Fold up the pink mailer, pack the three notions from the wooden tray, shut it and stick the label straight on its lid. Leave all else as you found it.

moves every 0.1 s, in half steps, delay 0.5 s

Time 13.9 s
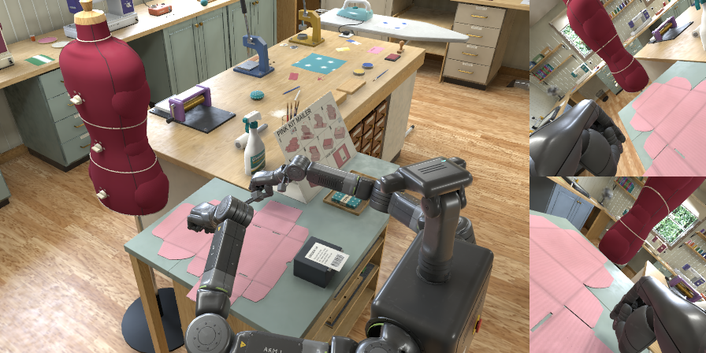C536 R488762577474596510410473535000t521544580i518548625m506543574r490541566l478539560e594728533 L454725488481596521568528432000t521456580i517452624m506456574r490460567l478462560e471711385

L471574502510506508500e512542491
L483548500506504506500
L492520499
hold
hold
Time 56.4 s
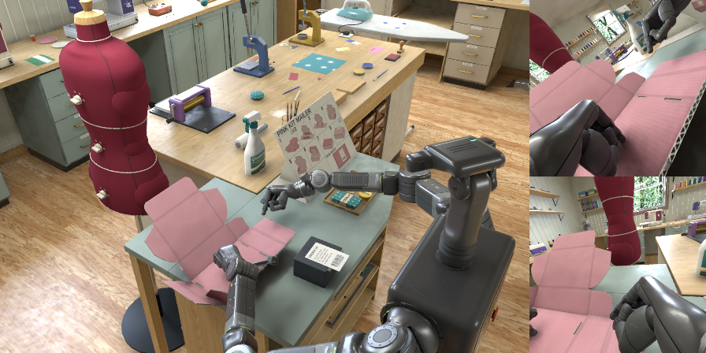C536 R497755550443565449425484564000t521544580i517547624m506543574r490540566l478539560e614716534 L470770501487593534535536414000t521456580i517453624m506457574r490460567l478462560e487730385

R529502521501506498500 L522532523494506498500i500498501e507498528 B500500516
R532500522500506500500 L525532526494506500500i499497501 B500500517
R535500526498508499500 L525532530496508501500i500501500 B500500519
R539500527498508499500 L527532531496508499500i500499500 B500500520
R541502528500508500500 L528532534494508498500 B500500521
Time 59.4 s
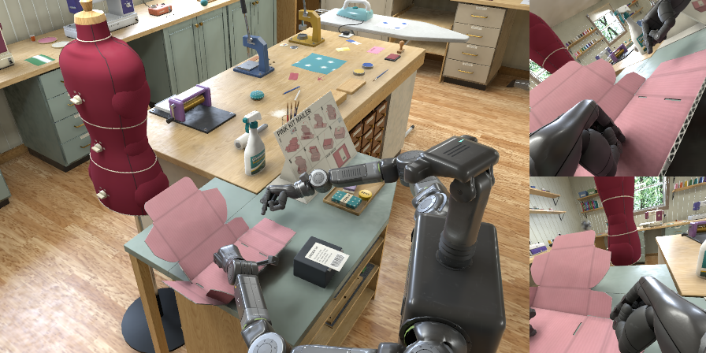C536 R493757553445567449423484562000t521544580i517547624m506543574r490540566l478539560e611709543 L470769501486593534535536414000t521456580i517452625m506457574r490460567l478462560e502724388

R479516458503494491500e475490493
R527482473496498499500e532480518 Li499500500
R552460468495502502500 Li499498501
R553458447497506503500
R533460433497506503500 Li499500500
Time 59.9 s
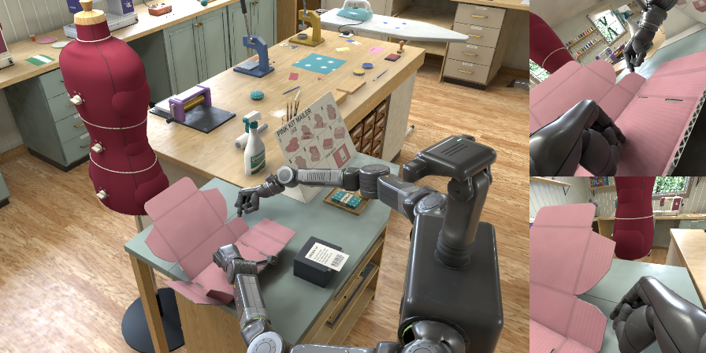C536 R471768555462578451416493553000t521544580i517547624m506543574r490540566l478539560e581716536 L469770502487593534535536414000t521456580i518452625m506457574r490460567l478462560e502724388

R506468430498504499500 Li500501500
R483478436501506496500
R469486444504512495500
R466496452507516498500i500502501
R469502461509516503500
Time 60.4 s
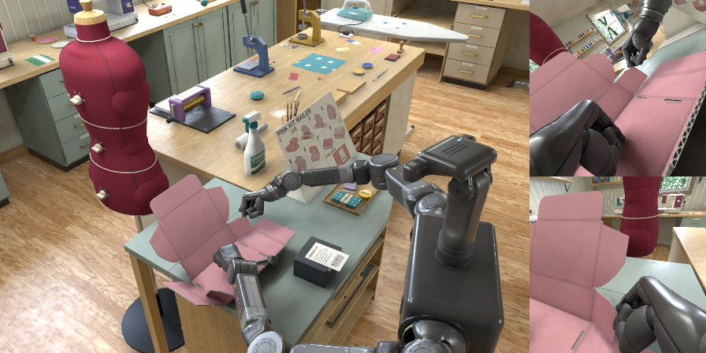C536 R480760543460577450417493556000t521544580i517547624m506543574r490540566l478539560e595707543 L470770502486593534535536414000t521456580i517451625m506457574r490460567l478462560e502724388

R477504475507512505500 Li500501499
R488502487502506505500
R514494514501496504500 Li500501500
R535488534499488502500e529466513 Li499497501
R537492545501486503500e528462512 Li500502499
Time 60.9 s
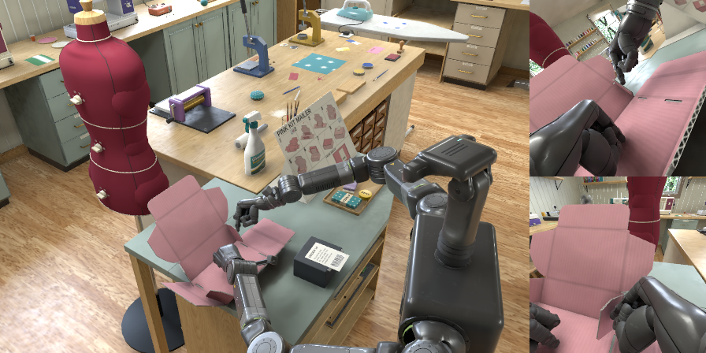C536 R473758530456579458423492564000t521544580i517548625m506543574r490540566l478539560e590705542 L469770501487593534535536414000t521456580i517452625m506457574r490460567l478462560e502724388

R527500544505486504500 Li500501499
R522506544509486505500i500499500 Li500499500
R530502534512482507500e532522501 Li500504499
R547496511514474509500e553536500
R561490496516468510500e562534499 Li501504498
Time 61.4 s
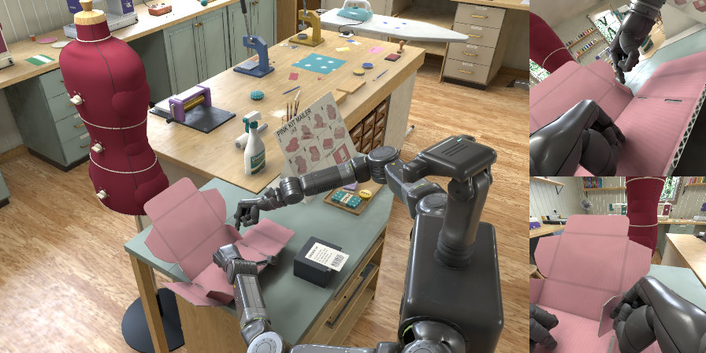C536 R477757535456578457421488560000t521544580i517549625m506543574r490540566l478539560e593701543 L469770501486593534535536414000t521456580i517451625m506457574r490460567l478462560e502724388

R567486492519462511500e563526497
R578486490522456514500
R585484484524452515500 Li500501500
R584480467526448516500 Li500502500
R580478444527444518500 Li501508497
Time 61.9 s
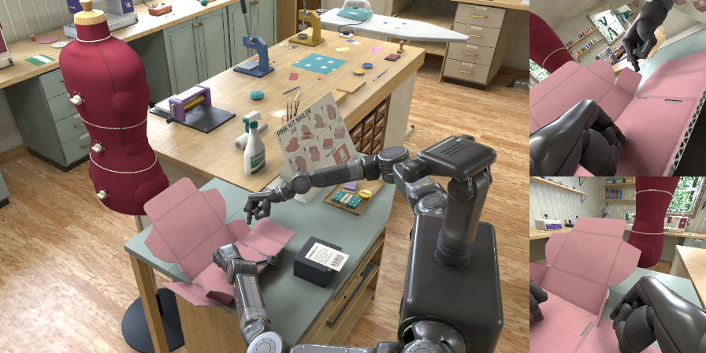C536 R487757542459580457412477541000t521544580i518547624m506543574r490540566l478539560e603705544 L469769502487593534535536414000t521456580i517452625m506457574r490460567l478462560e502724388

R573478428527442518500 Li501507497
R566482422528442517500 Li501508496
R551508418528442517500 Li501507497
R530538424526444516500 Li501507497
R511558446516462510500 Li501506497
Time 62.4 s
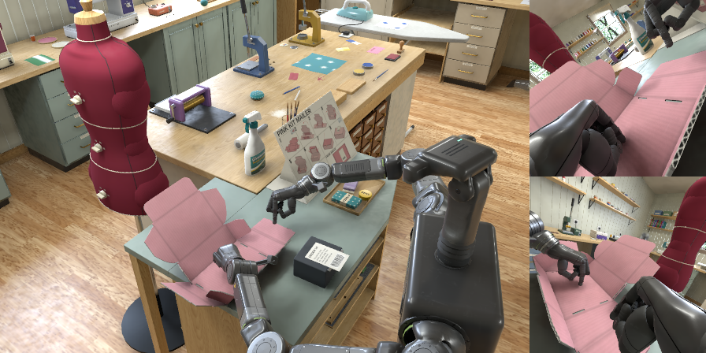C536 R509753535466585460409460492000t521544580i518547624m506543574r490540566l478539560e620704543 L469769502487593534535536414000t521456580i517452624m506457574r490460567l478462560e502724388

R494560476505486504500e478540496 Li501507497
R484536503501502504500e482526498
R478506520500508506500 Li501506497
R478488526498512510500
R474480525500514511500 Li501504498
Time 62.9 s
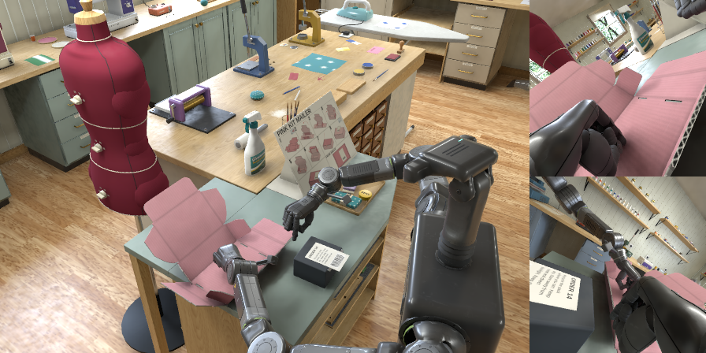C536 R520759516471589466431456442000t521544580i518547624m506543574r490540566l478539560e622705542 L469769502487593534535536414000t521456580i518458622m506457574r490460567l478462560e502724388

R463476519498524506500 Li500502499
R449474511492534497500i499502501
R441476500488534487500
R437480486488526481500
R445484470492516482500
